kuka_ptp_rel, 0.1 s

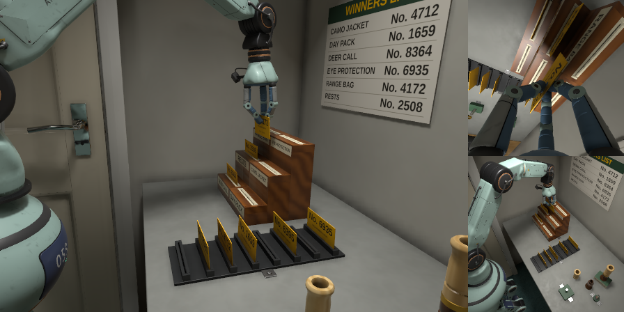R joints -21 32 76 -7 62 24, 554 200 250, 8 -4 -100, 100 0 8, 0, tips 0 -8 147, 7 4 146, -5 4 147. Torso joints 291. Base. Camera 232 -591 364, 28 93 -25, 96 -29 2

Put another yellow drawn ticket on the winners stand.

PTP_REL {A1 -1.58, A2 2.99, A3 -6.54, A4 -0.13, A5 4.04, A6 1.15}
